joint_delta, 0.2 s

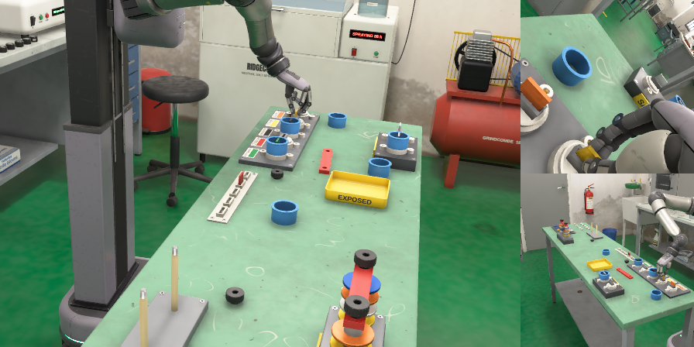R joints 107 27 50 121 -137 -66 116, 455 -23 57, 3 -1 -100, 100 -6 3, 5, tips 13 30 105, 20 47 105, 8 47 105, -8 36 47. Torso joints 819. Base. Camera 579 -1645 576, -12 91 -40, 99 16 6

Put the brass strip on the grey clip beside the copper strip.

R500500500500500500500509t500496500i500504500m499505500r500499505
